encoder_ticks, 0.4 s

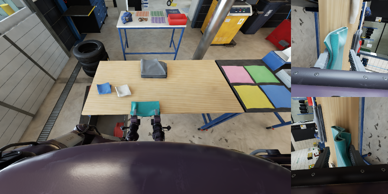R joints -2 12 -61 63 53 -3 -56, 450 -87 837, 94 0 -35, -35 0 -94, 46. L joints 28 14 -122 56 70 -46 -20, 451 86 836, 94 0 -35, 35 0 94, 46. Torso joints 922. Base. Head 0 58. Camera 122 0 1619, 53 0 -85, 0 -100 0
2026,2184,1353,2770,2650,2017,1416,46,2369,2205,663,2687,2841,1529,1821,46,922,0,0,2048,2049,2707

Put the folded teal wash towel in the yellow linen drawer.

2042,2194,1365,2795,2609,1966,1405,46,2397,2232,694,2734,2770,1523,1835,46,922,0,0,2048,2049,2707
